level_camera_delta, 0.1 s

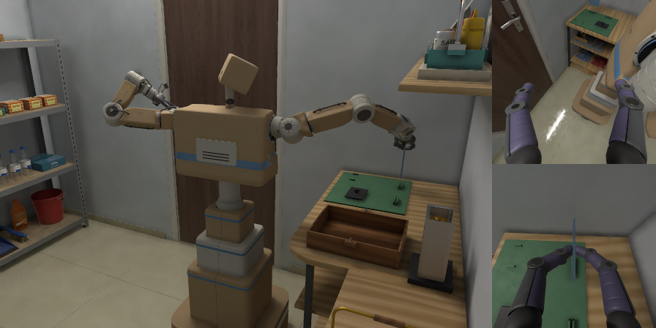R 767 554 1819, 34 62 71, 90 0 -44, 0, tips 0 -7 145, 0 7 146. L -348 398 1972, 80 60 4, 10 -7 -99, 126, tips 0 75 146, 0 -74 147. Base. Camera 1554, 0 33 95, 100 1 0

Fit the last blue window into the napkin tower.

R500496500t500523486i500465476 L500500500 B500500500
